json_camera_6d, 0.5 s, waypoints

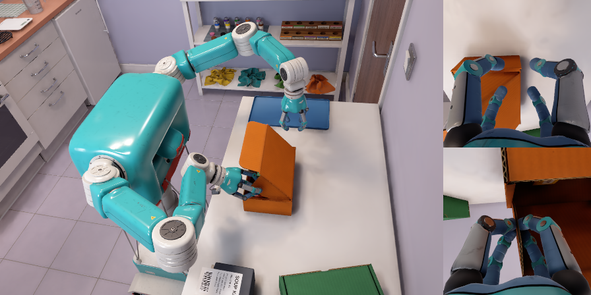R 114 130 1067, 90 33 29, 37 -93 -8, 2, tips 0 -8 120, 7 0 120, 0 8 120, -8 0 120. L 251 -83 1196, 14 71 69, 84 -46 30, 47, tips 0 31 123, 31 0 123, 0 -30 123, -30 0 123. Base. Camera 973, -11 -70 -71
{"right": {"position": [0.114, 0.130, 1.067], "rotation": [-0.242, -0.178, 0.954, 0.367, -0.927, -0.080], "gripper": 0.002, "thumb": [0.000, -0.008, 0.120], "index": [0.007, 0.000, 0.120], "middle": [0.000, 0.008, 0.120], "ring": [-0.008, 0.000, 0.120]}, "left": {"position": [0.251, -0.083, 1.196], "rotation": [-0.530, -0.533, 0.660, 0.836, -0.460, 0.299], "gripper": 0.047, "thumb": [0.000, 0.031, 0.123], "index": [0.031, 0.000, 0.123], "middle": [0.000, -0.030, 0.123], "ring": [-0.030, 0.000, 0.123]}, "base": [0.000, 0.000, 0.000]}

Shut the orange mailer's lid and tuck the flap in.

{"right": {"position": [0.116, 0.131, 1.069], "rotation": [-0.250, -0.182, 0.951, 0.374, -0.924, -0.078], "gripper": 0.000, "thumb": [-0.001, 0.006, 0.110], "index": [-0.019, 0.002, 0.097], "middle": [-0.002, -0.021, 0.094], "ring": [0.020, 0.002, 0.096]}, "left": {"position": [0.233, -0.009, 1.119], "rotation": [-0.541, -0.584, 0.605, 0.838, -0.429, 0.336], "gripper": 0.048, "thumb": [0.000, 0.032, 0.123], "index": [0.031, 0.000, 0.123], "middle": [0.000, -0.029, 0.122], "ring": [-0.030, 0.000, 0.123]}, "base": [0.001, 0.000, 0.000]}
